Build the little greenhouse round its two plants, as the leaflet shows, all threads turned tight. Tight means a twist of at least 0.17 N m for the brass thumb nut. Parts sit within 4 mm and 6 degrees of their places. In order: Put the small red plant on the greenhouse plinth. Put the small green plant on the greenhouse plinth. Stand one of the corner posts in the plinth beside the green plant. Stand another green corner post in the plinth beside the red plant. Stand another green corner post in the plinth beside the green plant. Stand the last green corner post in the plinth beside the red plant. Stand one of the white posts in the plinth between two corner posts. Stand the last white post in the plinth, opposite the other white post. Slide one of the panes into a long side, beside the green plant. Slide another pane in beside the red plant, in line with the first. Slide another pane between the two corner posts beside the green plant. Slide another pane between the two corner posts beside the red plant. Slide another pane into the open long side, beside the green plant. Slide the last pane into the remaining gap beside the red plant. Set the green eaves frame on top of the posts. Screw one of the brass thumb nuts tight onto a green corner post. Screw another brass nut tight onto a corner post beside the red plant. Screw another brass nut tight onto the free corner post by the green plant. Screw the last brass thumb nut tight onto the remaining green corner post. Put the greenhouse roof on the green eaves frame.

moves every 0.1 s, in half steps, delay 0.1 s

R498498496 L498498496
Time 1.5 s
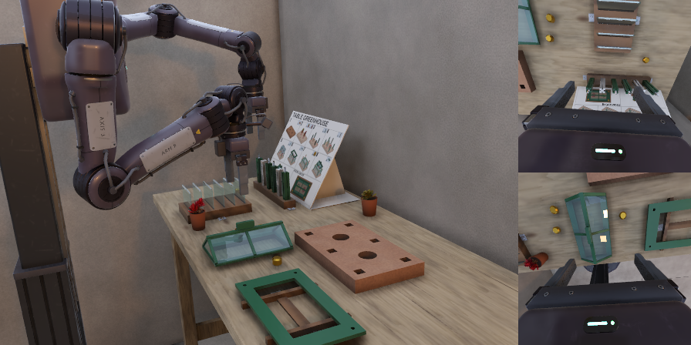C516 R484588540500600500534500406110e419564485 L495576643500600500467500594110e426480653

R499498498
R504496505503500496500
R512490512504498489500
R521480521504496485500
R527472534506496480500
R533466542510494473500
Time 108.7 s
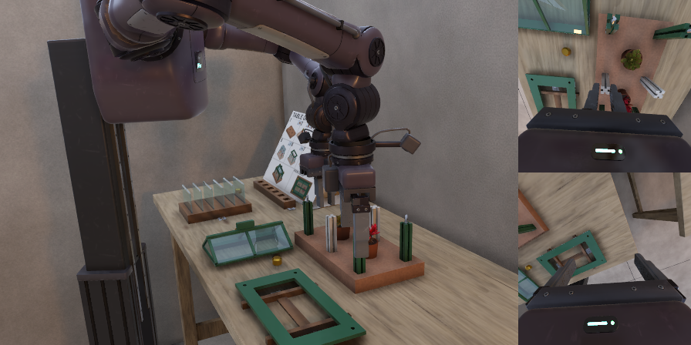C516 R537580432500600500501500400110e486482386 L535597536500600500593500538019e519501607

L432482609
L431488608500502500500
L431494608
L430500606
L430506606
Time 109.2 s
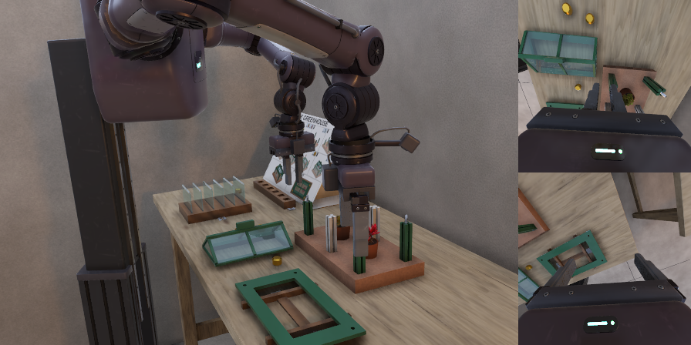C516 R536579432500600500501500400110e486482386 L519593563500600500593500537019e498497629

L434514608
L437520611
L439522610
L442520611e368472500
L445522612
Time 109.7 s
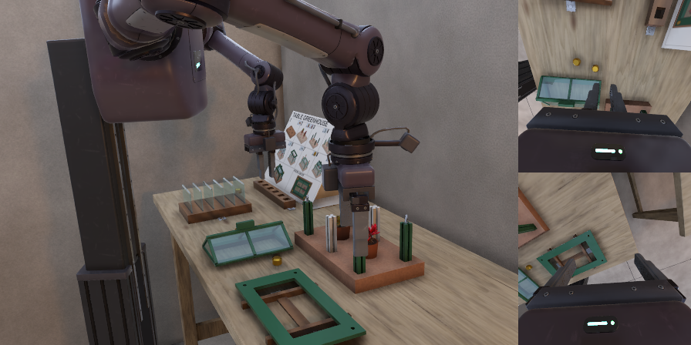C516 R536579432500600500501500400110e486482386 L499598597500600500593500537019e450489640

L446522610
L445522612
L446522611e445480482
L447522609e455488484
L451520603
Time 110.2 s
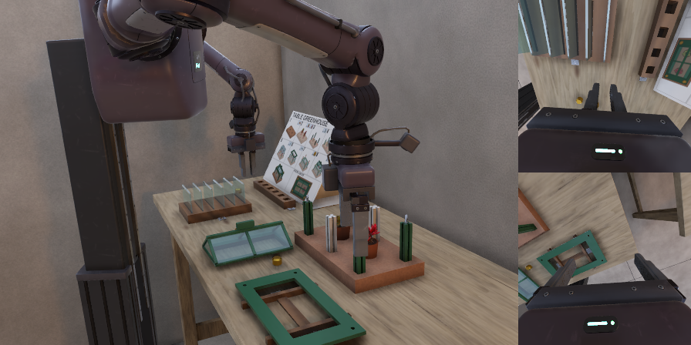C516 R536579432500600500501500400110e487482386 L485605628500600500593500537019e430483635

L461516580
L472512553
L486504527
hold
hold
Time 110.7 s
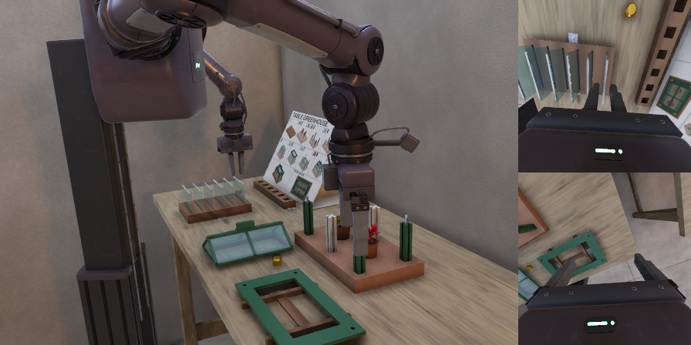C516 R537579432500600500501500400110e487482386 L477608644500600500593500537019e429481635

hold
hold
hold
L496500497
L497500495
L498498496
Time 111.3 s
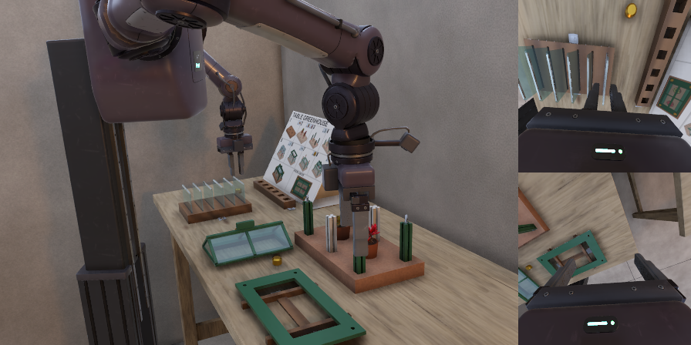C516 R536579432500600500501500400110e487482386 L477608644500600500593500537019e429481635

hold
hold
hold
L499518498
L501538497
L501544497
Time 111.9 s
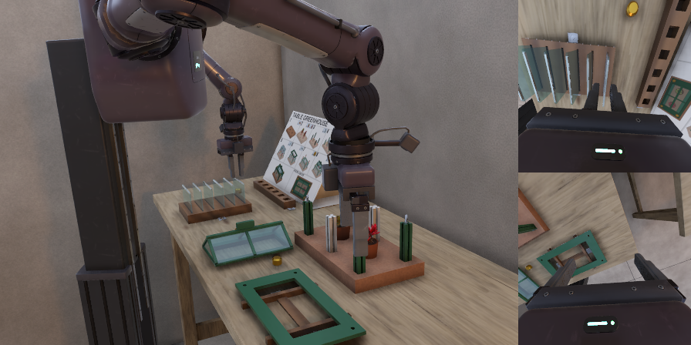C516 R536579432500600500501500400110e487482386 L477612644500600500593500537019e433483636

L500540500e525520510
L500522500501500497500e513514505
L497506499
hold
L498496496500500500480
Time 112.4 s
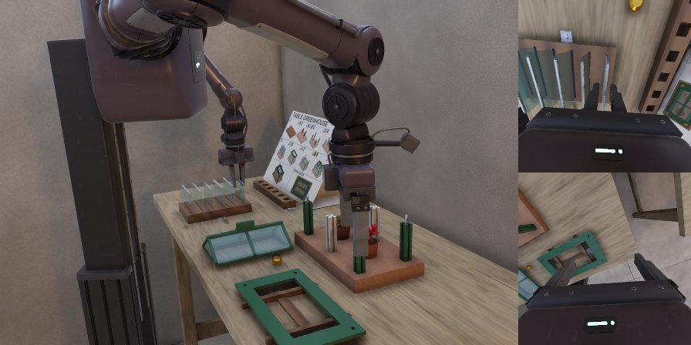C516 R536579432500600500501500400110e487482386 L477618644501600500593499537019e436485638

hold
hold
hold
hold
hold
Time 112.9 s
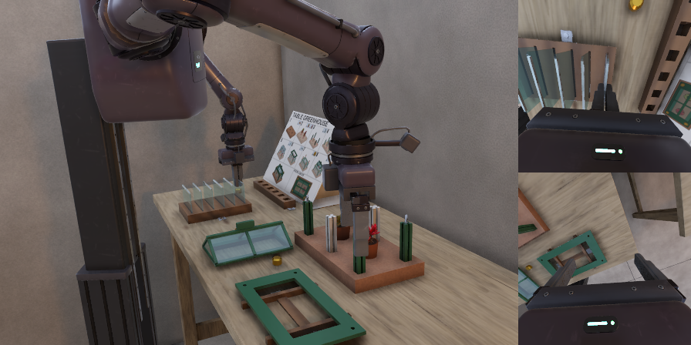C516 R537579432500600500501500400110e487482386 L478618644500600500593500537002e436485638

hold
hold
L497476499
L500450496
L509426481
L523412460e458480480
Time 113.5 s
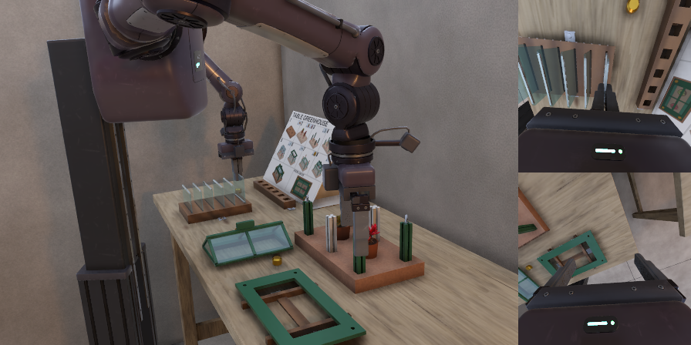C516 R537579432500600500501500400110e487482386 L478611643500600500593500537002e432483636

L540414439e474492488
L554428422e503500501
L564442410e531514514
L568454404e550524523
L569462403e573526528
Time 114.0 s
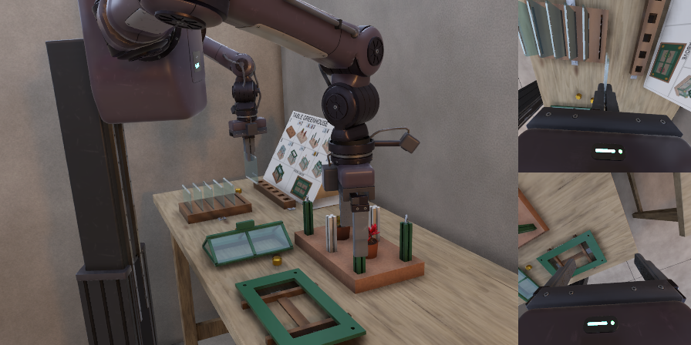C516 R537579432500600500501500400110e487482386 L494589620500600500593499537002e432483636

L569468403e595528528
L569472401e611532525
L569476401
L570480401
L572482400
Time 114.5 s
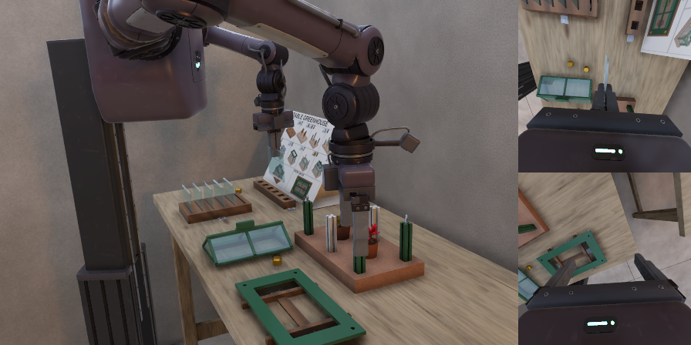C516 R537579432500600500501500400110e487482386 L514582593500600500593499537002e463490641

L575484401
L572488400e644512454
L572490400498500501500e636492442
L576490402e631466427
Re507494506 L577492406e620448412
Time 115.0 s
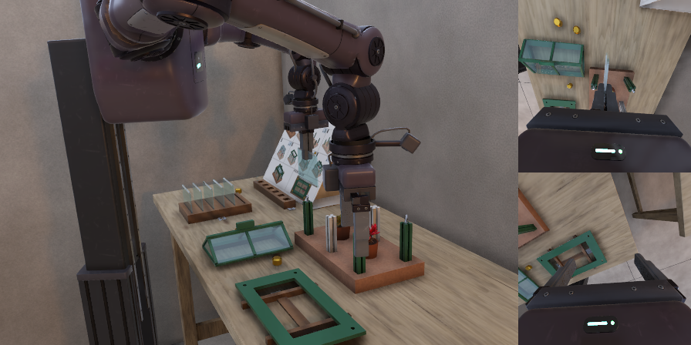C516 R537579432500600500501500400110e486482386 L535579566499600500593501537002e501490627

L579496410e604452402
L584502421e583478408
L584510438e562500420
L570520476
L555526509
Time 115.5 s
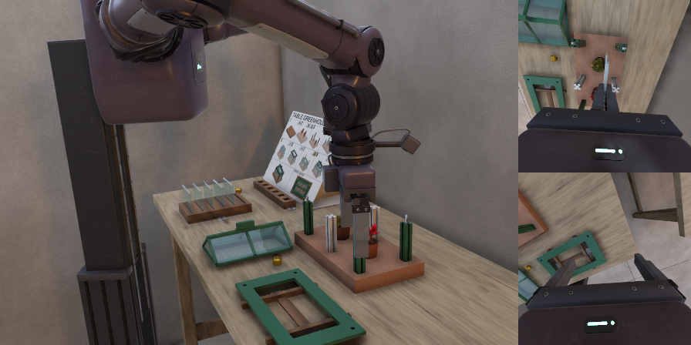C516 R537580432500600500501500400110e486481386 L556581547499600500593501537002e520484607

L532528531
L513526536
L502516523
hold
L497498499502500499500
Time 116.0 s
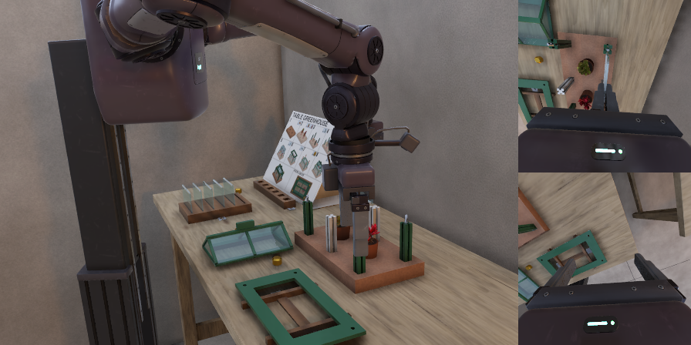C516 R536579432500600500501500400110e486482386 L563587553500600500593500537002e521487606

hold
hold
L499504503
L499508503
L499510503
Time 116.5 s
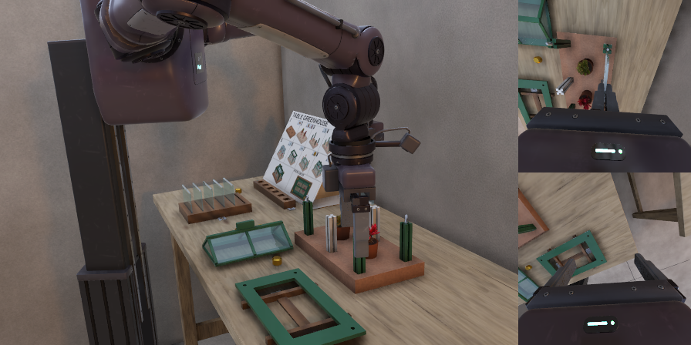C516 R537580432500600500501500400110e486482386 L563588553500600500593500537002e521488605

L498510501
hold
L496502502
hold
hold
